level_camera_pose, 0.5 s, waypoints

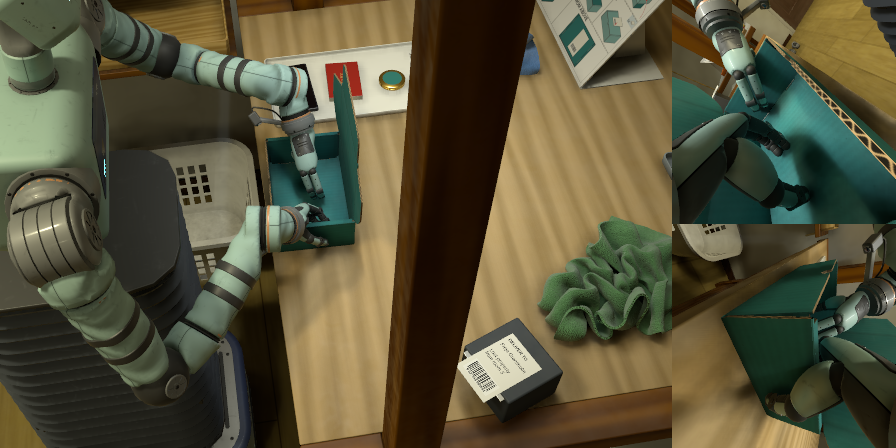R -39 1254 937, 61 80 0, -3 2 100, 16, tips 12 28 103, 17 57 104, 4 56 105. L -63 1267 1076, 18 98 3, -27 2 96, 45, tips 10 -11 104, 17 -68 105, 4 -69 105. Base. Camera 2082, -1 79 61, 100 1 0
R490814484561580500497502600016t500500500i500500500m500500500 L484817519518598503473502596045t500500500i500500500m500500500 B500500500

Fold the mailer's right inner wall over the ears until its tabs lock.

R490819484560580500497503600002t499507498i500495499m500494498 L484819519518598502473503596046t503501501i501499501m500501500
